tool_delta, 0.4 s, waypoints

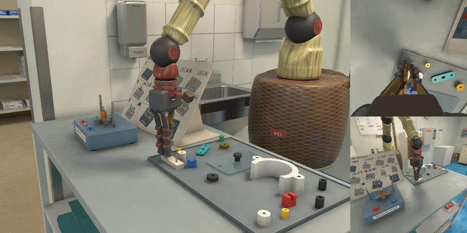R -27 356 898, 0 100 0, 60 0 80, 4. Camera 401, 0 28 96, 100 0 0

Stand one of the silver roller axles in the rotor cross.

R513502393501500503496
